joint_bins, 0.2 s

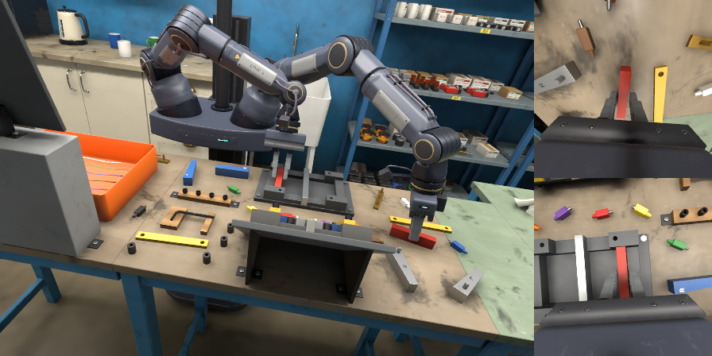R joints -45 78 33 70 -74 68 -79, 385 282 47, 41 0 -91, 0 -100 0, 21. L joints 33 54 -14 45 -10 62 37, 527 626 30, 4 14 -99, -96 29 0, 23. Torso joints 582. Base. Camera 1128 301 487, -85 -6 -52, -13 99 10

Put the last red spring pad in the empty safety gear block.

128 128 128 128 128 128 128 49 128 128 128 128 128 128 128 0 128 128 128 128
